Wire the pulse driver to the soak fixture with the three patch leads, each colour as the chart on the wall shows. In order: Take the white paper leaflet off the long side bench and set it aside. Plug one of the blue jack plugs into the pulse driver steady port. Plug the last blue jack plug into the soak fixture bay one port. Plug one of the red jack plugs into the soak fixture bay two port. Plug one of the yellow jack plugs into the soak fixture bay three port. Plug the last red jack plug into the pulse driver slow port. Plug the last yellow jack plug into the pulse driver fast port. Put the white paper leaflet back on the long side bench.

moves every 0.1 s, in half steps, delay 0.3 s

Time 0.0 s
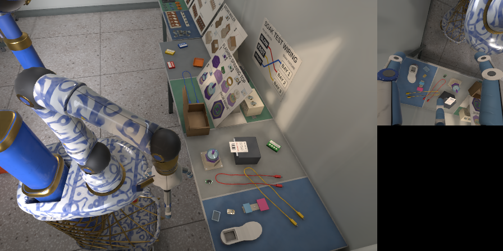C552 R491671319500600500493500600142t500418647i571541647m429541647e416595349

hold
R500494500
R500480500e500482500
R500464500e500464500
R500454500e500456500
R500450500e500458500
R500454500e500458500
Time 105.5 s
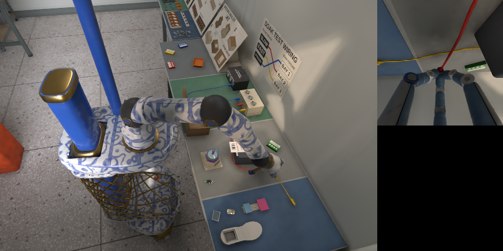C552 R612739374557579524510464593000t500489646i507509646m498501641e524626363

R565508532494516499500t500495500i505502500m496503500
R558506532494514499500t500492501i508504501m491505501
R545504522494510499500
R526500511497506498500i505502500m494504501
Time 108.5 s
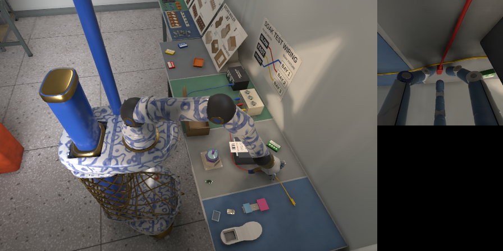C552 R613747375554582519517467593026t500479647i518511646m482510647e529631369

Rt500497501
Rt500501501i498499500m502499500
Rt500504501i494496500m504498500
Rt500503501i492495500m504498500
R501504503t500504500i496497500m504498500
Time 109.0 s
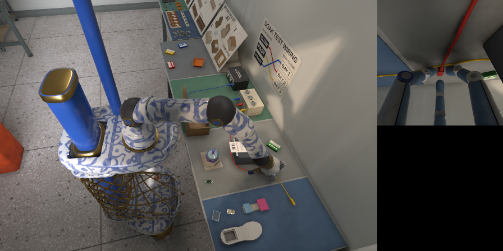C552 R613747374554582519517467593025t500481646i518511646m482510647e529632368

Rt500504500i496497500m504498500
Rt500499500i500500499m504498500
Rt500505498i491495496m507496496
Rt500511494i483490489m514492490
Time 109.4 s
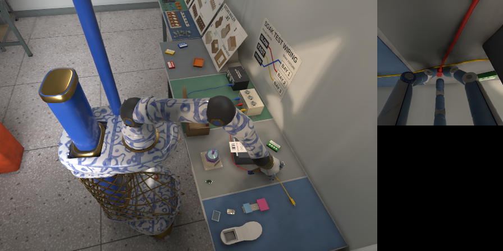C552 R613748375554582519517467593015t500485646i513508647m486508647e529632368

Rt500517491i478486485m519489486
Rt500513493i483487488m511494493
R500500500t500515491i482485486m507496496
Rt500514492i484486488m502499500
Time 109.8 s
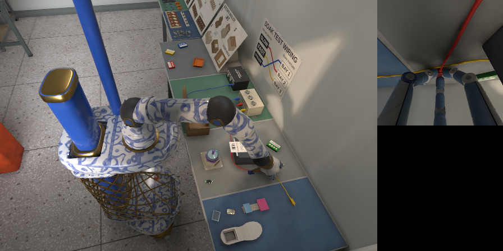C552 R613748375554582519517467593007t500487646i510508646m493504643e529632368

R500498500t500511494i488487491m498501503
R498482499
R496466500i488486490
R493460500i488485490
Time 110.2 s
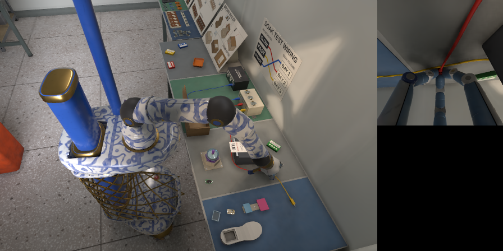C552 R613748375554582519517467593002t500488645i509508646m498501639e529632368

R496462500
R498476499i489484490
hold
hold
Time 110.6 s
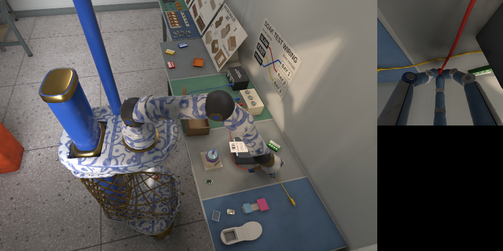C552 R613742375554582519517467593003t500488645i509508646m496502642e528627370

hold
R496474495
R490446489500500496500t500513493i489484490
R481428473498500487500i488483489e451450457
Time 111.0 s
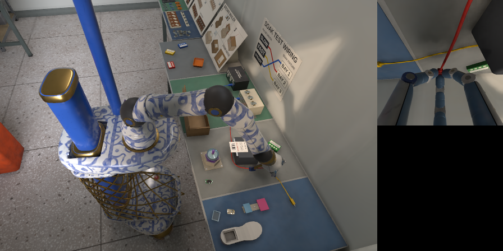C552 R612739374554582519518467593004t500487645i510507646m496502642e527625371

R468426456497500482500t500514492e432450423
R444434457497492482500t501515491i486481487m502499499e427448431
R422450475498480487500t501517490i484480485m504498498e433448460
R409464488500474496500t501518489i483479484m505497497
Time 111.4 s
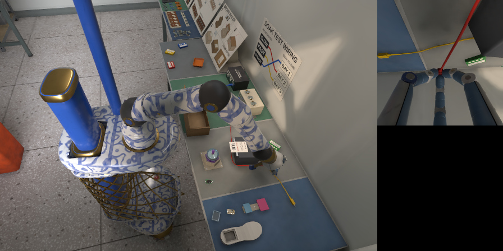C552 R611729372557580519516467593004t500487645i510507646m496502642e521618368

R402472493501472498500t501518489
R400476496500470500500m504498498
R398476500502468501500t501517490m503498498
R400478501501470503500
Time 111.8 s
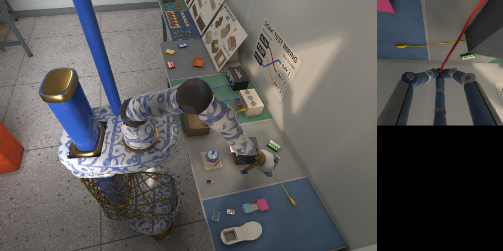C552 R598718366563574523505467594003t500488645i510507646m496502642e507607358

R403478507501470503500
R408482529502468501500
R422490554502466501500t501517490i483478483m502499499
R443498576501470503500
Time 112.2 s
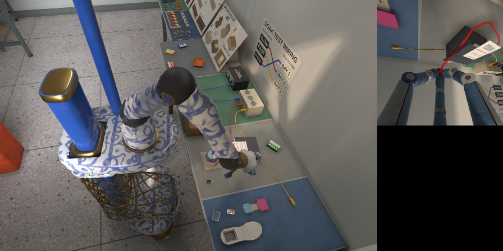C552 R577712366557574535485467593003t500488645i510507646m496502642e495598359

R462504591501474503500
R473508600502476501500
R475508601502476501500t501515491i486481486m498501501
R477508602500478500500t501513493i488483489m496502503e509498517
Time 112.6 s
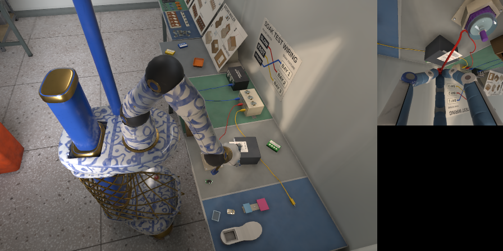C552 R557709376547574548463467587003t500488645i510507646m496502642e489593363

R478508601500482500500t501515491i486481486m498501501
R483508599500486500500t501515491i487483488m498501501
R488510602t501517490i485482487m502498499
R493510605502502501500t501514492i487483489m500500501
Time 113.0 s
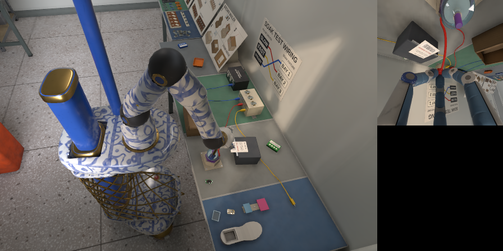C552 R551711399538574555449467579004t500487645i510507646m495502643e490592368

R499510604502508501500t501516491i486482487m502498499
R500512602500512500500t501518489i484480485m504497497
R503514602500516500500t501519489i483480484m505497497
R504514603500518500500t501518490
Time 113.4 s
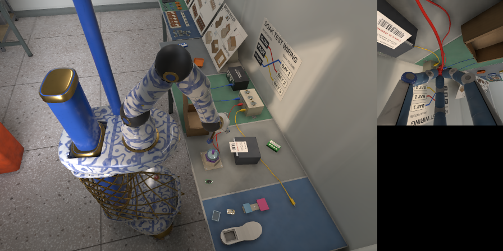C552 R549713421535574557445467577005t500488645i510507646m494503643e494592373

R505512601500518500500t501517490m503498499
R506510604501518498500
R506512604501520498500
R507512606500520500500t501518489i484479484m502499499
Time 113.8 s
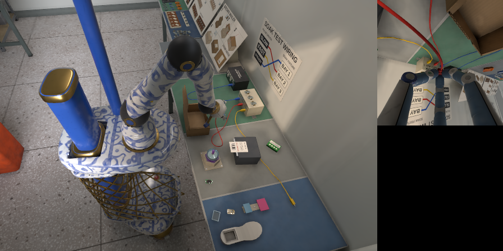C552 R550716443540575553453466582004t500488645i510507646m495502643e501594388

R506512611499522502500
R506512615497524501500
R508514621497526501500t501518489m501500499
R507514622497528501500
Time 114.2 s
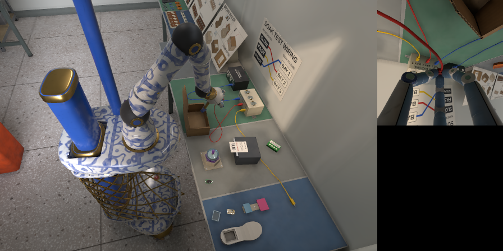C552 R551719462546575549463466587003t500488645i510507646m496502643e502597410

R507514618497528501500
R504512603499524502500
R506512585499520502500
R508512577500518500500
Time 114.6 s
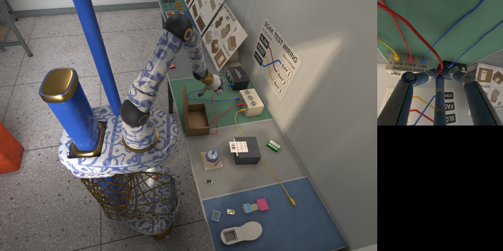C552 R553723490553577537482468593004t500488645i510507646m495502643e492604436

R508508596501520498500t501518489m500499500
R511506616500524500500
R509508626499524497500t501518489
R516518610499522497500t501518489
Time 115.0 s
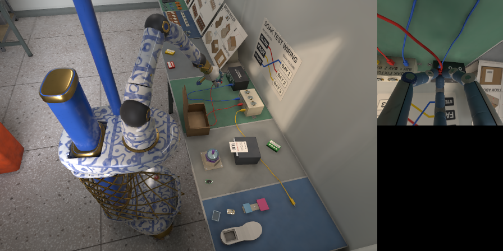C552 R554726509556578528497469595004t500488645i510507646m495502642e469620461

R524528577501516494500t501518489
R531532542503508490500t501518489
R525522517505502491500t501518489
Rt501518489
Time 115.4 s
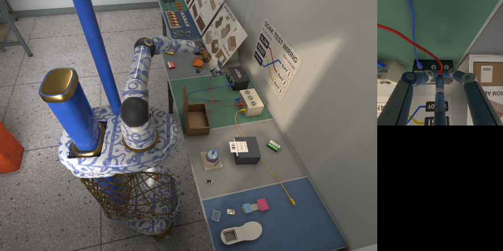C552 R556729533559579517513469594004t500488645i510507645m495502643e457656475

R504498500t501514492i488483489m498501501
Rt501512493i489484490
Rt501512493m497502502
Rt501514492i488484489
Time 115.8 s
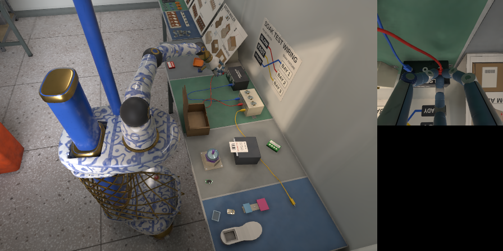C552 R560734539563576516515467593004t500488645i510507645m495502643e462666476

Rt500509495i492490494m504499497
Rt500509496i493490495m504498497
hold
Rt501508496i494489495m498501501
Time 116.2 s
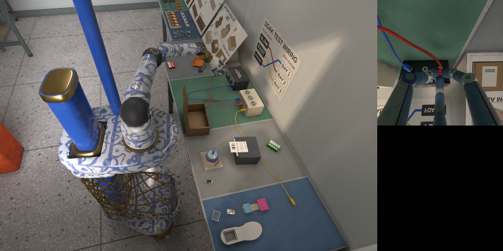C552 R560733539563576517515467593006t500487645i510507646m493504644e462666476

R502500501t500509496i493490495m501500500
R509510501500494500500
R518524501499488502500
R517526503499490502500
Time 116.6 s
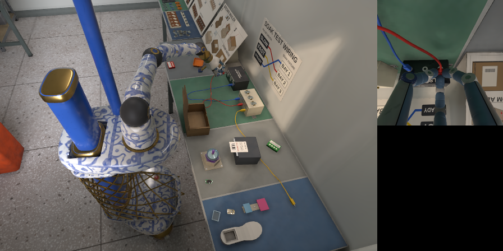C552 R560733539563576517515467593004t500487645i510507646m496502642e462666476

R510522503i494489494m497502501
R505512503502498501500
R508506502t500509495i493490494m500500499
R511500502
